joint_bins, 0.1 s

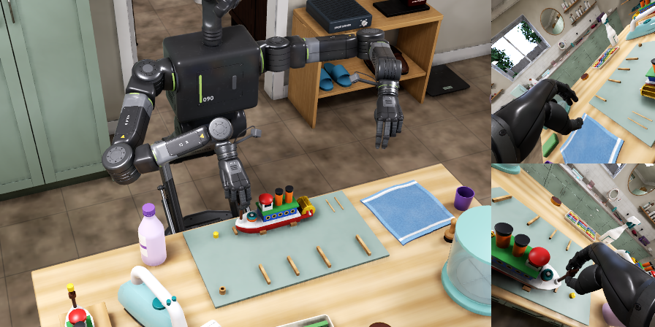R joints 73 31 -67 118 37 -98 72, 486 -79 125, 11 1 -99, 99 -1 11, 10, tips 15 33 124, 24 57 126, 7 58 125, -10 43 56, -22 41 51. L joints 100 83 -82 107 97 -47 -2, 503 355 243, 31 -16 -94, -84 41 -34, 34, tips 15 -22 125, 24 -71 125, 6 -72 125, -10 -41 66, -22 -39 60. Torso joints 279. Base. Camera 1788 -594 1429, -71 29 -64, 37 93 1

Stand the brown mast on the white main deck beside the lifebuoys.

127 128 127 128 127 129 128 0 128 128 128 128 128 128 128 128 128 128 128 128 128 128 128 128 128 128 128 128 128 128 92 128 128 128 128 128 128 128 128 128 128 128 128 128 128 128 128 128 128 128
